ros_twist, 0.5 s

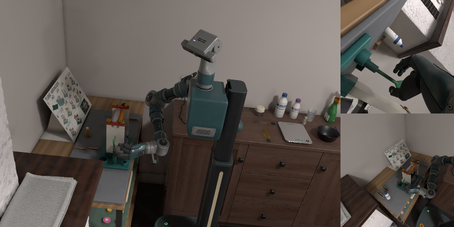R 424 7 132, 95 -30 5, 31 95 -3, 35, tips 15 22 124, 24 72 126, 6 72 126, -10 41 66, -22 39 59. Base. Camera 206 1353 1194, -1 -85 -52, -99 -5 10

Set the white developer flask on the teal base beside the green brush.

twist: {linear: {x: 0.002, y: 0.112, z: 0.023}, angular: {x: 0.11, y: 0.85, z: 0.40}}
gripper: {position: 0.035}
thumb: {thumb_x: 0.000, thumb_y: 0.000, thumb_z: 0.000}
index: {index_x: 0.000, index_y: 0.000, index_z: 0.000}
middle: {middle_x: 0.000, middle_y: 0.000, middle_z: 0.000}
ring: {ring_x: 0.000, ring_y: 0.000, ring_z: 0.000}
little: {little_x: 0.000, little_y: 0.000, little_z: 0.000}
cmd_vel: {linear: {x: 0.000, y: 0.000}, angular: {z: 0.000}}
